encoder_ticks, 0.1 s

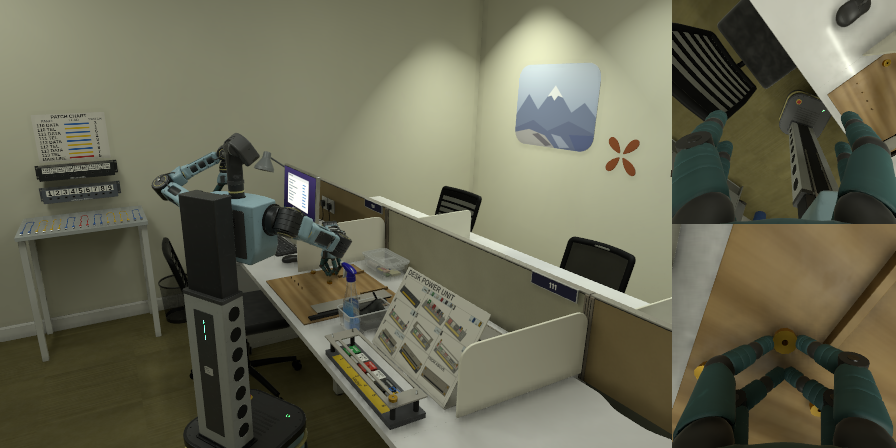R joints 57 17 -67 68 56 -88 135, 534 -89 775, 0 0 -100, 1 -100 0, 18, tips 18 -16 131, 19 18 131, -19 6 127, -19 -6 127. L joints 152 83 -114 126 -61 115 -22, 310 323 1126, 0 1 -100, 34 -94 0, 112, tips 19 66 131, 19 -66 131, -19 -66 131, -19 66 131. Torso joints 672. Base. Camera -1272 -1371 1672, 79 54 -28, 56 -83 -2
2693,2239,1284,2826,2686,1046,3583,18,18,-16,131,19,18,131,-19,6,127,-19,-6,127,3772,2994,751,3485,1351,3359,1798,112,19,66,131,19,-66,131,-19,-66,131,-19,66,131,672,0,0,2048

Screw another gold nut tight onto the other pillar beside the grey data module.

2722,2255,1301,2874,2708,992,3573,4,18,-5,126,19,0,123,-19,0,124,-19,1,124,3772,2995,751,3485,1351,3360,1798,112,19,66,131,19,-66,131,-19,-66,131,-19,66,131,672,0,0,2048
